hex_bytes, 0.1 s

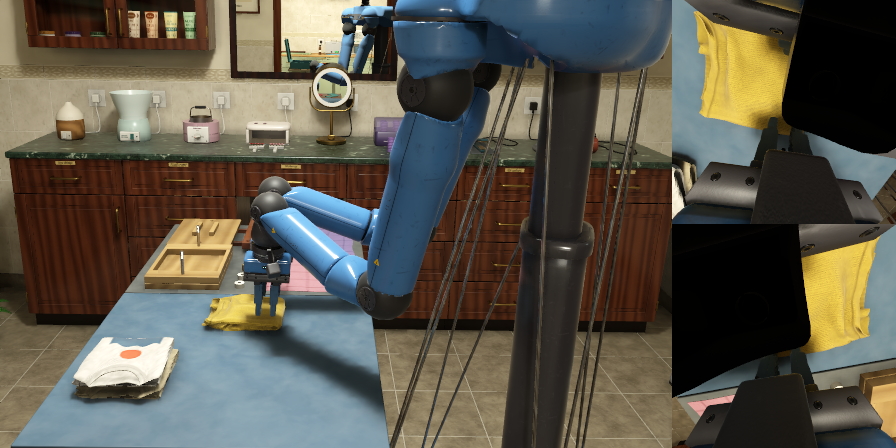R -138 599 1414, -5 100 -7, -100 -5 -1, 20. L -138 598 1309, -6 100 7, 100 5 3, 20. Base. Camera 644, 1 30 95, 100 -2 0

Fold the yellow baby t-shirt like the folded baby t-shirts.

80685279681A7FC84FBCD8097B57927EE7EC7B3BC3800800800
